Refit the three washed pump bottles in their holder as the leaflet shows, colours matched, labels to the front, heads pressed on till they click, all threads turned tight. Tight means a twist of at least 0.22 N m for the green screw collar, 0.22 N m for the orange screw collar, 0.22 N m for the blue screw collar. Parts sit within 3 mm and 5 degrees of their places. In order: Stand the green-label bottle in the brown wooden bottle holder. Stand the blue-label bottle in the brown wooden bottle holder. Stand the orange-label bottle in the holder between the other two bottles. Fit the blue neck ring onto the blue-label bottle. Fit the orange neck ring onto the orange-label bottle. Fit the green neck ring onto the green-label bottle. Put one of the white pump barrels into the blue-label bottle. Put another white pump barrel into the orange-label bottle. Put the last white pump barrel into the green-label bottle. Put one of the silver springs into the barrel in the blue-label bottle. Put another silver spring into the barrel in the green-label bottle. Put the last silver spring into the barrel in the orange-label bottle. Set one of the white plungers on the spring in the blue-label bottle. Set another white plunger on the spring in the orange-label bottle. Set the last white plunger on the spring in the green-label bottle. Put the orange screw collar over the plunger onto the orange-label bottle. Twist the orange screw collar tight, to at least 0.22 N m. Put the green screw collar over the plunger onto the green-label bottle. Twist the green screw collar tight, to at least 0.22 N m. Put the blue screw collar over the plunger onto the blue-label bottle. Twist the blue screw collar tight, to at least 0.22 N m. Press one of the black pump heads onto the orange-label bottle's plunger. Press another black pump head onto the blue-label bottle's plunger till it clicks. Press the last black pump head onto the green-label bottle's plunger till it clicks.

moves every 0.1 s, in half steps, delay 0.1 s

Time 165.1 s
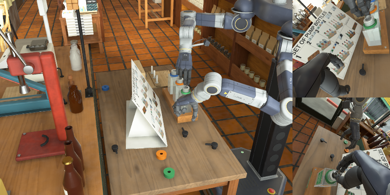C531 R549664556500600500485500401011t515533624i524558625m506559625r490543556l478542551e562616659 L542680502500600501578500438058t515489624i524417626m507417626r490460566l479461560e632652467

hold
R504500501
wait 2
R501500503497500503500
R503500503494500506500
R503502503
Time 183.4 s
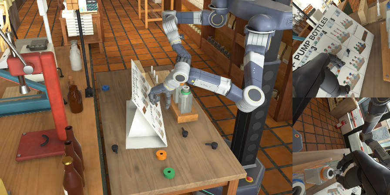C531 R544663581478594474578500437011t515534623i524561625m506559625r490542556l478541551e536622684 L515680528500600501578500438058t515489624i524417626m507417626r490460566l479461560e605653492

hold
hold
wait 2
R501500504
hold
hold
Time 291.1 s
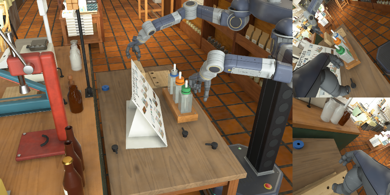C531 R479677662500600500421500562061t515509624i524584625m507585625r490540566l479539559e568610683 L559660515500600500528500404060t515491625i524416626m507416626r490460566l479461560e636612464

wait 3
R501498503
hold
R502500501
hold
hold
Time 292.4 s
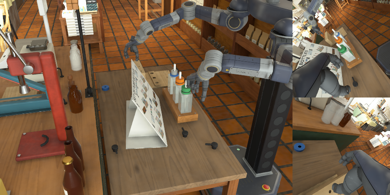C531 R474677659500600500421500562061t515509624i524584625m507585625r490540566l479539559e564610680 L554659512499600500528500404060t515491625i524416626m507416626r490460566l479461560e631612462

L497502497 B544517500
B548518499
B550519499
B549518500
B545517500
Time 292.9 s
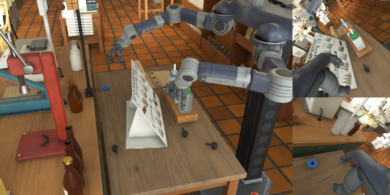C531 R450677644500600500421500562061t515509624i524584625m507585625r490540566l479539559e542610667 L530660497500600500527500404060t515491625i524416626m507416626r490460566l479461560e609612448

B540515500
B533513500
B524509500
B514505499
hold
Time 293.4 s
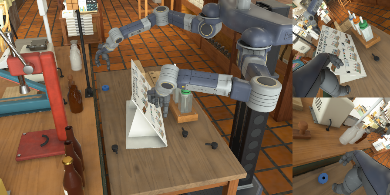C531 R434678633501600500421500562061t515509624i524584625m507585625r490540566l479539559e524609655 L514660487500600500527500404060t515491625i524416626m507416626r490460566l479461560e591612436

hold
hold
hold
hold
hold
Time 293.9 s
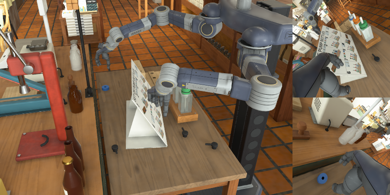C531 R434677634500600500421500562061t515509624i524584625m507585625r490540566l479539559e523610655 L513659487500600500527500404060t515491625i524416626m507416626r490460566l479461560e590612436

hold
R504496501
hold
hold
R502518501
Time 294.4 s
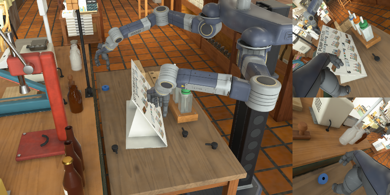C531 R433677634500600500421500562061t515509624i524584625m507585625r490540566l479539559e523610655 L513659487500600500527500404060t515491625i524416626m507416626r490460566l479461560e589612435

R504538501
R504556501
R504566501
R504572499e494536487
R503568499e490534481
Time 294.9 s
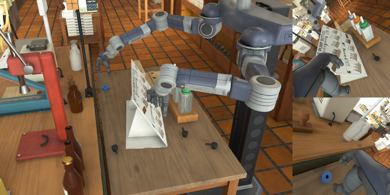C531 R434691634501600500421500562061t515509624i524584625m507585625r490540566l479539559e522616654 L513659487500600500527500404060t515491625i524416626m507416626r490460566l479461560e589612435

R503554499e495528485
R502538501
R502518501
hold
hold
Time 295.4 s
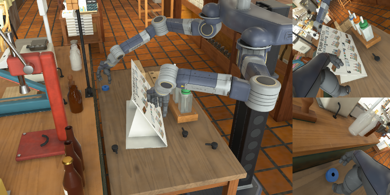C531 R434702634500600500421500562061t515509624i524584625m507585625r490540566l479539559e521623651 L513659487500600500527500404060t515491625i524416626m507416626r490460566l479461560e589612435

R502498501
R502502501
R501514498
R501528498
R503538499
R502538501
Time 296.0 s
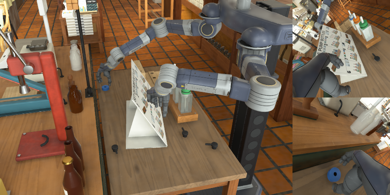C531 R433706633500600500421500562061t515509624i524584625m507585625r490540566l479539559e521625650 L513659487500600500527500404060t515491625i524416626m507416626r490460566l479461560e589612435

R502532501
R502524501
R503514499
hold
hold
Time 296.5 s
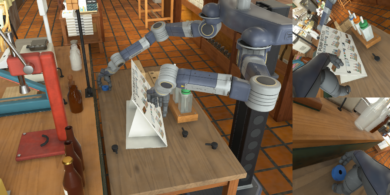C531 R433714633500600500421500562061t515509624i524584625m507585625r490540566l479539559e521630647 L513659487500600500527500404060t515491625i524416626m507416626r490460566l479461560e589612435

hold
Rt500510500i500491500m500492500
Rt500513500i500487500m500488500
Rm500488500
Rt500504500i499499500m500499500
Rt501509499i499498500m500498499r500500498l500501498
Rt501516497i499495499m499495498r500500497l501500497
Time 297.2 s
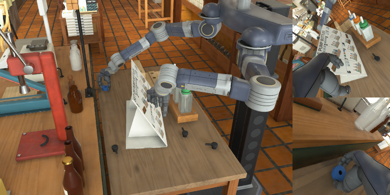C531 R433714633500600500421500562041t515518624i524574625m507575626r490540566l479539559e521630647 L513659487500600500527500404060t515491625i524416626m507416626r490460566l479461560e589612435

Ri499493499m499493498l501500497
Rt501516497i499490499m500490498r500500497l501501497
R504484501r500500497l501500498
R504460501l500500498e497474508
R504434501499494502500t500516496r499500497l500500498e505458523
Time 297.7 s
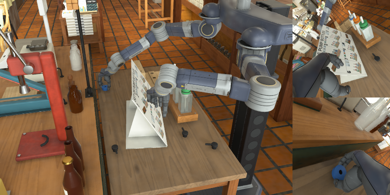C531 R433713633500600500421500562038t515521624i523573625m506575625r491540561l479540555e521630648 L513660487500600500527500404060t515491625i524416626m507416626r490460566l479461560e589612435

R506414502499482502500e514450537
R516410502500468500500m499492498r500501497l500501498e529446551
R536420500500454500500
R561436503500446500500
R583446505500440500500r499501499l500501499
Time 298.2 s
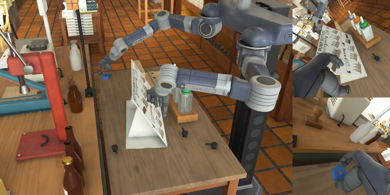C531 R437692633499600500409499542038t515521624i523573626m506575625r490541558l479540552e527616660 L513660487500600500527500404060t515491625i524416626m507416626r490460566l479461560e589612435

R599454504499436497500e591466573
R604456501499436497500e595462562
R601456498498436499500r500501499e594474551
R596456492498436499500e589490541
R588454487500436500500
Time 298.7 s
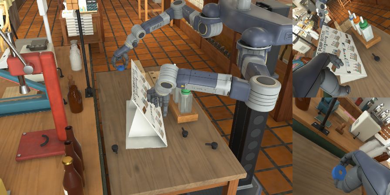C531 R463679634500600500401500484038t515521624i523573626m506575625r490542557l478541551e553606679 L513659487500600500527500404060t515491625i524416626m507416626r490460566l479461560e589612435

R581456480500436500500
R574456471498436499500
R568456465499436497500
R562456457499434497500e504516501 Le497500501
R554456449499434497500e484508496
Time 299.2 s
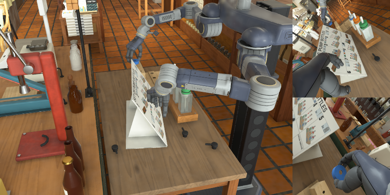C531 R484666628499600501428500431038t515521624i523573626m506575625r490542556l478541551e569611685 L513659487500600500527500404060t515491625i524416626m507416626r490460566l479461560e589612435

R547454440499436497500e467506492 Le496502501
R541454434499436497500
R535454427498436499500e433494478
R527454418498436499500e423488472
R521454412501436498500e405486457
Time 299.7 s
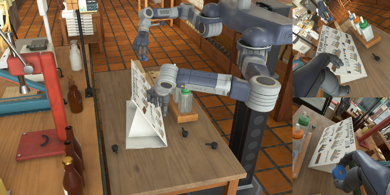C531 R497654611499600500481500402038t515521624i523573626m506575625r490542556l478541551e560611683 L513660487500600500527500404060t515491625i524416626m507416626r490460566l479461560e589613435

R513456405501438498500e397484444
R509454399500438500500e394480428
R504454395500436500500e394476411
R502464405500440500500
R502480422500448500500
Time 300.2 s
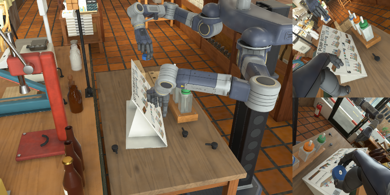C531 R499641585500600500542500409038t515521624i523573626m506575625r490542556l478541551e533605665 L513659487500600500527500404060t515491625i524416626m507416626r490460566l479461560e589612435

R503502444498452499500
R505522463498456499500e460512439
R503534480500462500500e471514451
R502538490500470500500e481516465
R501532496500480500500e488516479
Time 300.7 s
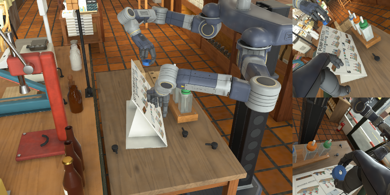C531 R500643570500600500577499437038t515521624i523573626m506575625r490542556l478541551e518607646 L513659487500600500527500404060t515491625i524416626m507416626r490460566l479461560e589612435

hold
R503500503499498502500
hold
hold
hold
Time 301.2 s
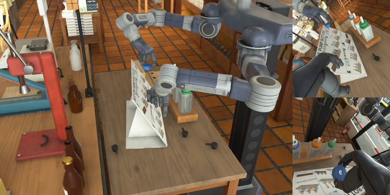C531 R500648569500600499583500444038t515521624i523573626m506575625r490542556l478541551e517609644 L513660487500600500527500404060t515491625i524416626m507416626r490460566l479461560e589612435

R502500501
Rt500516497m501492498r500501499 B499502493
B496506481
B493511467
B490515455
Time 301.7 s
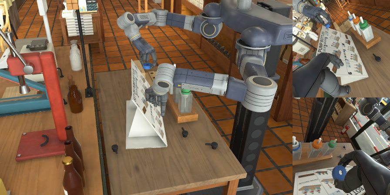C531 R500648572500600499581500442038t514520624i524573626m507575625r490543556l478541551e520609645 L512660488500600500525500403060t515491625i524416626m507416626r490460566l479461560e587612435

B488518445
B487521438
B487523432
B486524428
B486524426
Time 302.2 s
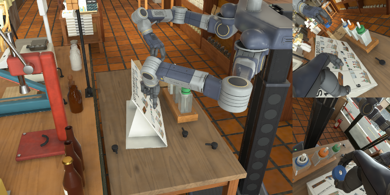C531 R515648588500600499565500424038t514520624i524573626m507575625r490543556l478541551e547609655 L505659505500600500500500400060t515491625i524416626m507416626r490460566l479461560e568612435

B486523428
B487522433
B488520440
B489516449
B491513460
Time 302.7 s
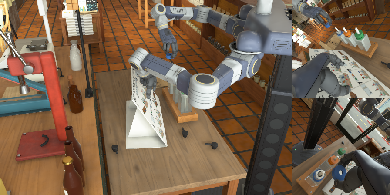C531 R533648602500600500543500410038t514520624i524573626m507575625r490543556l478541551e583609658 L503659524500600500475500403060t515491625i524416626m507416626r490460566l479461560e544612440

Rt502516497i499492498m499492498 B494509472
B497505485
hold
hold
hold
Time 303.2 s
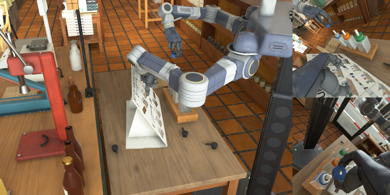C531 R539648605500600500537500407038t514520624i524573625m506574625r490543556l478541551e595609656 L503660529500600500468500405060t515491625i524416626m507416626r490460566l479461560e537612444

hold
hold
hold
hold
hold
R503516503
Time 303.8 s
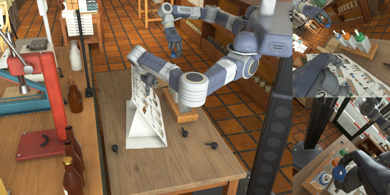C531 R539648605500600500537500407038t514520624i523573625m506574625r490543556l478541551e595609656 L503659529500600500468500405060t515491625i524416626m507416626r490460566l479461560e537612444

R505534504501500498500
R503548503
R501554503e500526500
R502546501e504520501
R504532499e502512501
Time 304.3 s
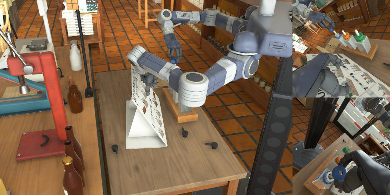C531 R539658606501600500537500407038t514520624i523573625m506574625r490543556l478541551e595614657 L503660529500600500468500405060t515491625i524416626m507416626r490460566l479461560e537612444

R504516499e500506500
Re500502500
R502498501
hold
hold
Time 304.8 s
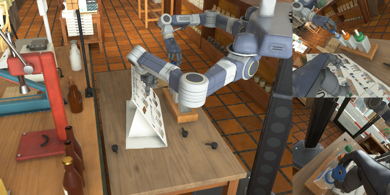C531 R539662606501600500537500407038t514520624i523573625m506574625r490543556l478541551e596616657 L503660529500600500468500405060t515491625i524416626m507416626r490460566l479461560e537613444

hold
R502500501
R502502501
R503504499
R503508499
R503508499
R502508501
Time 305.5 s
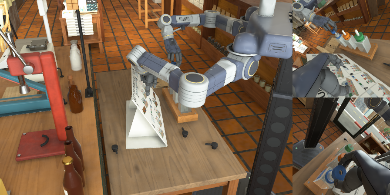C531 R539663606501600500537500407038t514520624i523573625m506574625r490543556l478541551e596616657 L503659529500600500468500405060t515491625i524416626m507416626r490460566l479461560e537613444

R502510501t503517497
R503510499
R503510499
R502508501
R500508500
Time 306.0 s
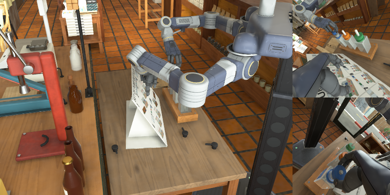C531 R539666605501600500537500407038t516520624i524573625m506574625r490543556l478541551e596618657 L503660529500600500468500405060t515491625i524416626m507416626r490460566l479461560e537613444

R501510498t500516497
R503510499
R502510501
R502510501
R503508499
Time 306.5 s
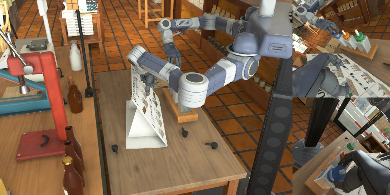C531 R538669605501600500537500407038t515520624i524573625m506574625r490543556l478541551e595620657 L503660529500600500468500405060t515491625i524416626m507416626r490460566l479461560e537613444

R504508499
R504510501
R502508501e500496500
R502504501e498496499
hold
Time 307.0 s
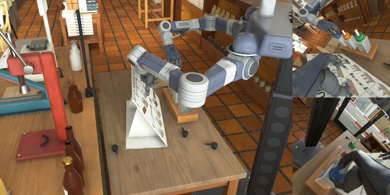C531 R539672605501600500537500407038t515520624i524573625m506574625r490543556l478541551e596621657 L503660529500600500468500405060t515491625i524416626m507416626r490460566l479461560e537613444

hold
hold
R502500501500520500500
R503502499500544500500
R503502499499566502500e556502527
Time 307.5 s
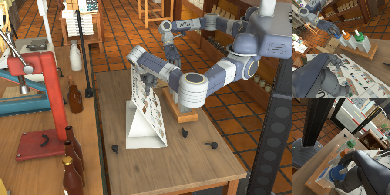C531 R538672605501600500526500403038t514520624i524573625m506574625r490543556l478541551e597621657 L503660529500600500468500405060t515491625i524416626m507416626r490460566l479461560e537613444

R502502501499580502500
R502502501500590500500e573492526
R500502500500594500500
R500502500499590502500e560458517
R501502498499584502500e540428508
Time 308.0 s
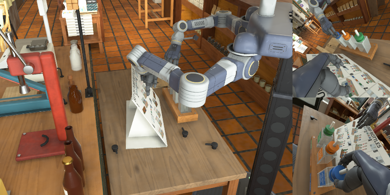C531 R538672605501600500457500410038t514520624i524573625m506574625r490543556l478541551e615619665 L503659529500600500468500405060t515491625i524416626m507416626r490460566l479461560e537613444

R503500499500574500500e518412498
R502502501500566500500
R503502499499560502500e496458492
R503502499500560500500e489488496
R502502501500564500500
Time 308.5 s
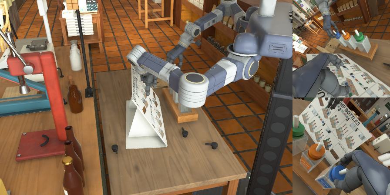C531 R538672605500600500410500457038t514520624i524573625m506574625r490543556l478541551e621600664 L503660529500600500468500405060t515491625i524416626m507416626r490460566l479461560e537613444

R499502502500564500500
R500502500500570500500
R500502500500584500500e424516481
R499502502502594501500
R499502502503596499500e393516455
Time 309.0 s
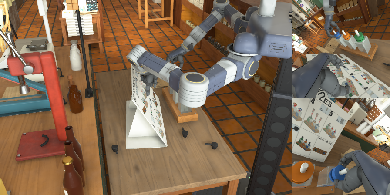C531 R538672605499600499405500531038t514520624i524573625m506574625r490543556l478541551e609602662 L503659529500600500468500405060t515491625i524416626m507416626r490460566l479461560e537613444

R499500502501596498500
R502500501501598498500e406522443
R504502501503596499500e417488436
R506502502503590499500e431456431
R504500501501580498500e450446437
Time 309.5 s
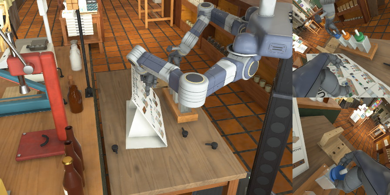C531 R538672605499600500457500590038t514520624i524572625m506574625r490543556l478541551e584604648 L503660529500600500468500405060t515491625i524416626m507416626r490460566l479461560e537613444

R504500501501564498500e465456449
R504500501501542498500e479470465
R504500501500518500500
R504500501500504500500
hold
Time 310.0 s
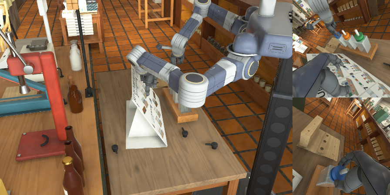C531 R538672605499600500506500600038t514520624i524572625m506574625r490543556l478541551e577594637 L503660529500600500468500405060t515491625i524416626m507416626r490460566l479461560e537613444

hold
Rt501509498i500496499m500496499
R502498501t500501500i500499500m500499500
Rt500499500i500501500m500501500
R504498501500498500500t500498500i500503500m500503500
R504498501500480500500t500497500i500504500m500504500
R502498501500460500500t500493500i500507500m500507500r500499502l500499502
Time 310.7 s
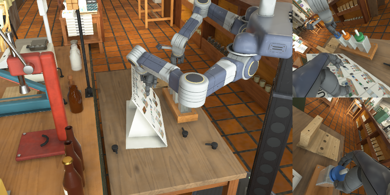C531 R538672605500600500505500600042t514518624i524574625m506576625r490543556l478541551e577594637 L503660529500600500468500405060t515491625i524416626m507416626r490460566l479461560e537613444

R503498499499440502500t501492500i500508500m500506500r500498504e529476521
R504500499499424502500r500499503l500498505
R504500501500410500500m500502500r500499506l500499503
R504498501500400500500t501499500e578504566
R504498499500398500500l501500502e593532578
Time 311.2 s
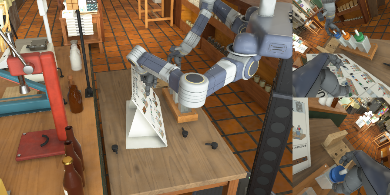C531 R538672605500600500438500579059t515509624i524583625m506583625r490541562l478539556e586589645 L503659529500600500468500405060t515491625i524416626m507416626r490460566l479461560e537613444

R504500499500402500500r500500502e603558580
R504500501499408502500r500500502e605552563
R504500501497414501500l500500502e596542545
R503498499498420499500r500500502
R500498500499430502500e550508514
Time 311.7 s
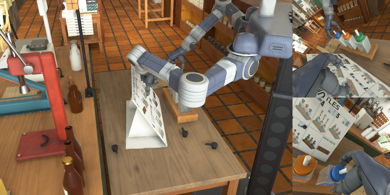C531 R539672605501600500400500509059t515509624i524583625m506584625r490541565l479539558e612600662 L503659529500600500468500405060t515491625i524416626m507416626r490460566l479461560e537613444

R501500503499436502500e533512508
R501500503498436499500
R501498503500436500500l501500501
R502498501499438502500
R503500499499436502500
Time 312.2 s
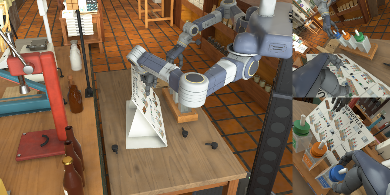C531 R538672605500600500415500448059t515509624i524583625m506584625r490541566l479539559e621604665 L503659529500600500468500405060t515491625i524416626m507416626r490460566l479461560e537613444

R503500499500424500500
R504500499500412500500e447556487
R503500499500404500500
R502500501502398501500e413520471
R502500501502402501500
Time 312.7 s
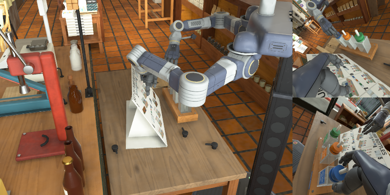C531 R539672605500600499483499401059t515509624i524583625m506584625r490541566l479539560e612620664 L503659529500600500468500405060t515491625i524416626m507416626r490460566l479461560e537612444

R503498499500412500500e419496465
R504498499500428500500
R504498501502446501500
R502498501502466501500
R502500501
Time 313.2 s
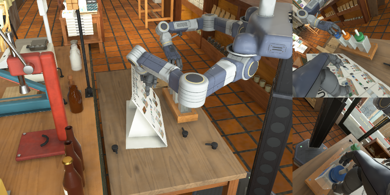C531 R539672605501600499550499413059t515509624i524583625m506584625r490541566l479539560e593621655 L503659529500600500468500405060t515491625i524416626m507416626r490460566l479461560e537613444

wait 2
R502500501500500500500
hold
R502500501t500505500i500494500m500495500
R501500503t500512500i500488500m500488500
R499500502t500512500i500488500m500488500
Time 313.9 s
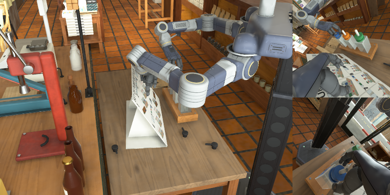C531 R538672605501600500552499415057t515510624i524582625m506583625r490541566l479539560e591621654 L503660529500600500468500405060t515491625i524416626m507416626r490460566l479461560e537613444

Rt500510500i500495500m500495500
R502500501t500499500i499500500
Rt500505499i499497500m500496499r500500499l500500499
R502500501500504500500t501512498i499493499m500492498r500500497l500500497e500496500
R502500501500522500500t501517496i499492498m500491497e514498509
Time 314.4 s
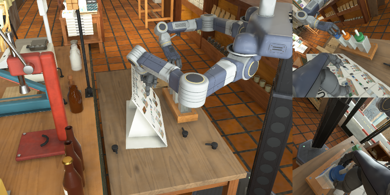C531 R538672606501600500552499415040t515518625i523573625m506574626r490541566l479539559e591621654 L503659529500600500468500405060t515491625i524416626m507416626r490460566l479461560e537613444

R504500501500542500500r500500497l501500497
R504500501500562500500t502518496i499491498m500490497r500500497l501500498e555506530
R504500501501578503500r500500497l501500498
R504500501501586503500r500500497l500500498e579496535
R504500501500590500500r500500497l500500498
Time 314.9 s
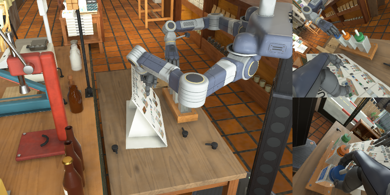C531 R538673606500600500509500400038t515520624i524572625m506573625r490541562l479539555e603621660 L503660529500600500468500405060t515491625i524416626m507416626r490460566l479461560e537613444

R504500501500590500500e571480521
R502500501499588502500r500501497l500501498e562458518
R503500499499582502500
R504500499500574500500e522416499
R504500499500568500500r499501499l500501499e503416491
